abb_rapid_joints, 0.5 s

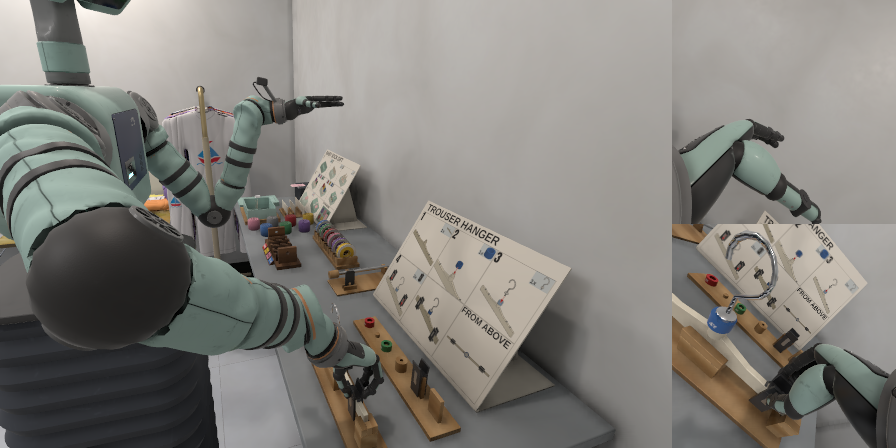R joints 45 76 -85 114 27 -47 102, 409 -312 75, 3 4 -100, 100 3 3, 12, tips 13 25 104, 18 49 105, 3 50 105. L joints 28 8 8 134 39 -77 109, 490 176 508, 64 -77 5, -76 -64 -10, 81, tips 13 10 103, 18 -89 104, 3 -89 105. Torso joints 443. Base. Camera 233 -756 539, 27 90 -34, 96 -28 2
T_ROB_R: MoveAbsJ [45.5,75.9,-85.0,113.7,26.7,-46.6,101.8], vmax, fine, tool0;
T_ROB_R: g_MoveTo 11.6;
T_ROB_R: Set_thumb [12.7,25.3,104.1];
T_ROB_R: Set_index [17.9,48.9,105.4];
T_ROB_R: Set_middle [2.9,50.0,104.8];
T_ROB_L: MoveAbsJ [28.5,7.9,7.9,133.8,38.7,-77.3,108.9], vmax, fine, tool0;
T_ROB_L: g_MoveTo 80.6;
T_ROB_L: Set_thumb [12.7,10.3,103.3];
T_ROB_L: Set_index [17.8,-89.0,104.3];
T_ROB_L: Set_middle [3.4,-89.5,105.3];
Set_torso [442.7];
Set_base [0.0,0.0,0.0];

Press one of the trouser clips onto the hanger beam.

T_ROB_R: MoveAbsJ [45.5,75.8,-85.0,113.8,26.7,-46.7,101.8], vmax, fine, tool0;
T_ROB_R: g_MoveTo 16.6;
T_ROB_R: Set_thumb [12.2,22.1,103.5];
T_ROB_R: Set_index [18.1,52.1,104.9];
T_ROB_R: Set_middle [2.9,52.9,104.4];
Set_base [0.1,0.2,0.0];
